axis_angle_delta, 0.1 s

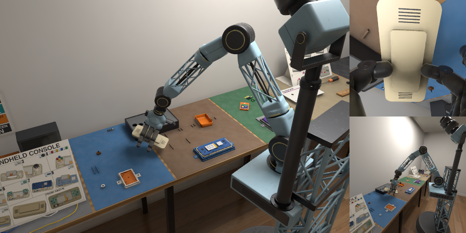R 705 274 105, 30 13 -94, -51 86 -4, 43, tips 0 -36 158, 30 94 176, 0 31 160, -30 95 177. Base. Camera -438 1036 1115, 65 -53 -55, -65 -76 -3

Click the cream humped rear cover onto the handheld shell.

position: -2.4 -3.4 0.1; rotation: 0.28 0.09 -0.96 19.9; gripper: 2.8; thumb: 0.0 0.3 -0.1; index: 0.0 0.0 0.0; middle: 0.0 -0.5 -0.2; ring: 0.0 0.0 0.0
base: 0.0 0.0 0.0
